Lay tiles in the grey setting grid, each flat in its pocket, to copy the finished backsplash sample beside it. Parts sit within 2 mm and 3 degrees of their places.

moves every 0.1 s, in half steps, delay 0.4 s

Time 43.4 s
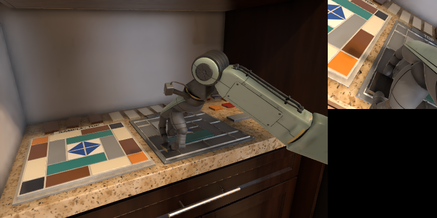C520 R501582391488597480458513590026t523525630i523586631m508554576r487552568e593560341

R502514501
R502512501
R500510500
hold
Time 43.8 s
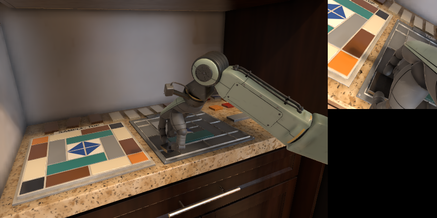C520 R501583392488597480458513590026t523525630i523586631m508554576r487552568e593560340

R498502499
R496500499
R493500500503500499500t500509497i501491498
R496502499511500505500t500503499i500497499
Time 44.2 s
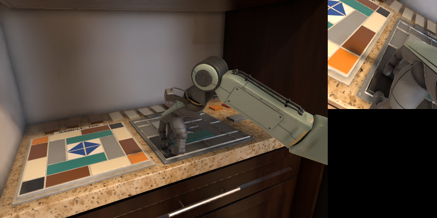C520 R501586392488597480458513590026t523525630i523585630m508554576r487552568e594560340

R498504496521500509500t500499500i501500500
R501502496516500508500i500501500
Rt500498500
Rt500498500i499503500m500500501r500500501
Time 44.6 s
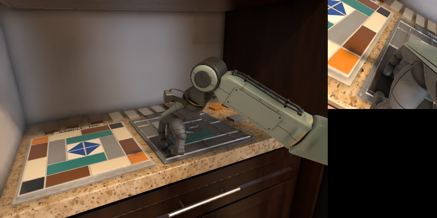C520 R500586392488598482458511590026t523525630i522586631m508554576r487552568e596560339

Rt499497502i499505501m500499506r500498505
R500500500t499498501m500498509r500499506
Rm500498509r500499506
R501498498m500500507r500499506
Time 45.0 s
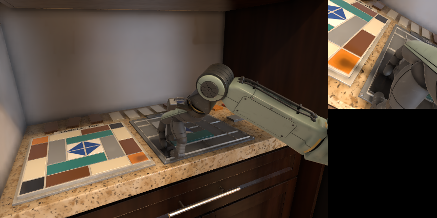C520 R500586392483598491457501590028t522523630i522586631m508554576r487552568e600559338

R500488500r500498505
R501476503t499499503i499501503m500501503r500498504
R505462511500504500500t497496508i498504508
R512456522500508500500t497493513i499504512m500500501
